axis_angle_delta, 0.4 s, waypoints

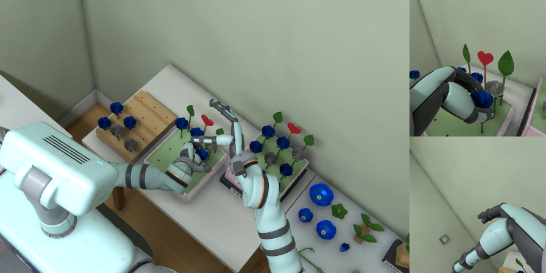R 371 -68 591, -24 96 -10, 96 26 12, 81, tips 13 -10 103, 18 89 104, 3 90 105. L 489 -14 175, 59 -30 -75, -50 -87 -5, 36, tips 13 -13 105, 18 -62 106, 3 -60 105. Base. Camera -125 -348 1537, 43 23 -87, 63 -77 10

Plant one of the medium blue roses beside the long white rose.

right rotation: -0.90 -0.43 0.09 0.1
left position: 0.0 0.0 -0.6; rotation: -0.53 -0.10 -0.84 0.1; gripper: 3.4; thumb: 0.0 -0.1 0.0; index: 0.0 0.2 -0.1; middle: 0.0 0.1 0.0
base: 0.0 0.0 0.0
